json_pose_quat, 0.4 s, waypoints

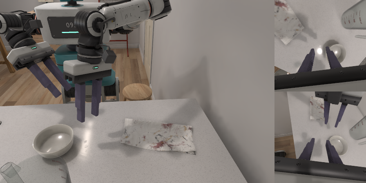R 486 21 139, 32 56 -76, 92 -39 10, 42. L 581 118 108, 20 -14 -97, 73 -64 24, 42. Camera 986 234 453, -83 7 -55, 8 100 1
{"right": {"position": [0.486, 0.021, 0.139], "rotation": [0.149, -0.774, -0.532, -0.311], "gripper": 0.042}, "left": {"position": [0.581, 0.118, 0.108], "rotation": [0.105, 0.903, 0.412, 0.061], "gripper": 0.042}}

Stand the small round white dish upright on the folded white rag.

{"right": {"position": [0.467, -0.007, 0.134], "rotation": [0.150, -0.774, -0.534, -0.306]}, "left": {"position": [0.566, 0.057, 0.094], "rotation": [0.112, 0.917, 0.380, 0.048]}}
